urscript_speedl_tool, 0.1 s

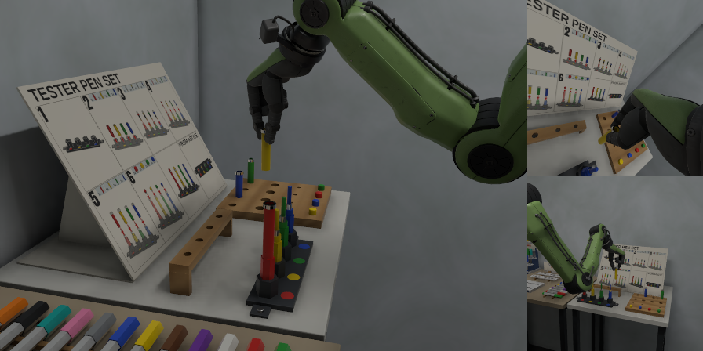R 8 169 729, -1 100 2, -52 -3 85, 2, tips 16 35 125, 16 58 126, 7 44 65, -10 42 58. Camera 1208, 1 31 95, 100 -3 0

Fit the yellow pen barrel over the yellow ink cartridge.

speedl(in_tool([0.098, -0.187, -0.033, 0.02, 0.02, -0.61]), a=5)
rq_move(255)
set_thumb([0.000, 0.000, 0.000])
set_index([0.000, 0.000, 0.000])
set_middle([0.000, 0.000, 0.000])
set_ring([0.000, 0.000, 0.000])
